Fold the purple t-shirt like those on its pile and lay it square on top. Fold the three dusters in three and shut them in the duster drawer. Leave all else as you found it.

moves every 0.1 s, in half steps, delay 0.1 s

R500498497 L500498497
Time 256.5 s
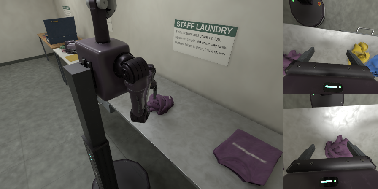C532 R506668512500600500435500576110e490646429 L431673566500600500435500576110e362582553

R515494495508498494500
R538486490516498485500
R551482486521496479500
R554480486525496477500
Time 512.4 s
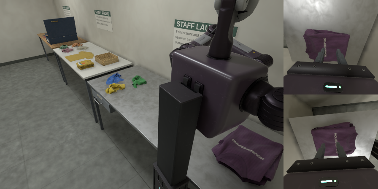C532 R673650398501600500421501439038e666556330 L643649437500600500579500562038e598554489

Re499494502 L490490494
hold
hold
hold
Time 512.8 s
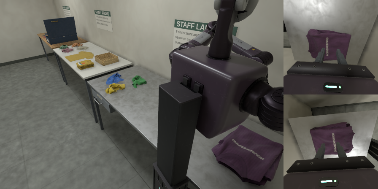C532 R672647397500600499421500439038e665552328 L641647436500600500579500562038e597550489

hold
R493496499 L493496496
hold
hold
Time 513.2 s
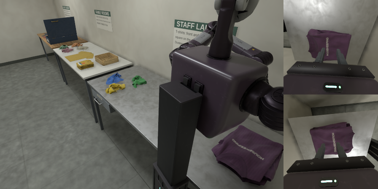C532 R671647396500600500421500439038e665552328 L640647436500600500579500562038e597550489

hold
L497500500
B499502500
B498506501
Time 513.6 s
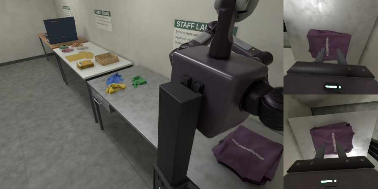C532 R671647397500600499421500439038e665552328 L641647436500600500579500562038e597550489

B497511501
B495515502
R493498505500500500500 B493519502
R495498503 B492523503
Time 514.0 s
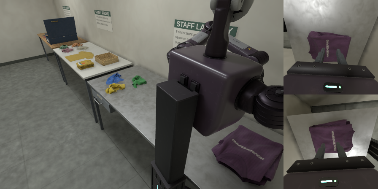C532 R667647401500600500421500438038e662552331 L637647440500600500579500562038e593550492

B492527503
B490531503
B489534503
B487537504
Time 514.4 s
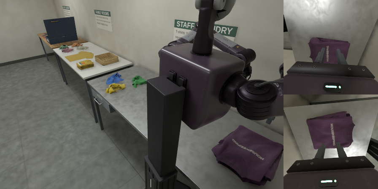C532 R658647411500600500422500438038e654552341 L627647450500600500578500563038e583550501

B486541505
B485545505
B484548505
B483550505
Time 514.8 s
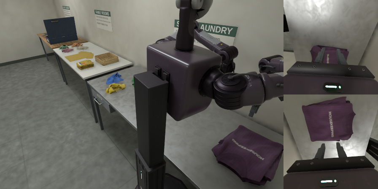C532 R643647426500600500423500437038e641552355 L612647464500600500577500564038e568550515

B482553506
B482556506
B481559506
R496498502 B480561507
